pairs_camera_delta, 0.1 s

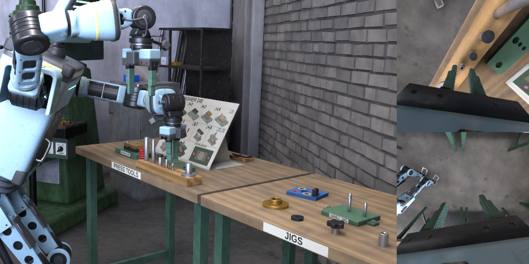R -167 -120 1555, -2 99 16, 78 12 -62, 74. L -98 95 2022, -2 98 17, 55 -13 83, 28. Base. Camera 514, 2 -99 -17

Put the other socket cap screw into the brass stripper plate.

R: position x=+0 y=+0 z=+0 | L: position x=+0 y=+5 z=+0 | base forward=+0 left=+0 turn_left=+0.0
